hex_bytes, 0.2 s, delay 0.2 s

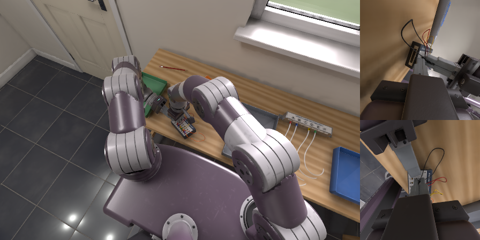R -4 783 385, 2 100 1, 68 -2 73, 5. L -33 802 401, 76 31 -56, 29 -95 -13, 0. Camera 844, 0 90 43, 100 0 0

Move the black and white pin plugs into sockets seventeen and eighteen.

7EB84A826800800800FFF7C68607C8800800800FFF
